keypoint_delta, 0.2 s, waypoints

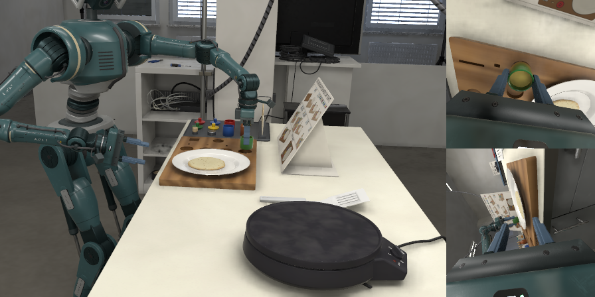R -246 511 1529, 96 24 13, -23 97 -3, 50. L 99 514 1726, 0 100 1, -8 1 -100, 47. Base. Camera 1432, 1 30 95, 100 -3 0

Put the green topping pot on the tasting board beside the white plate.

R500500500500500500500500500 L498504500500500509499500490 B500500500
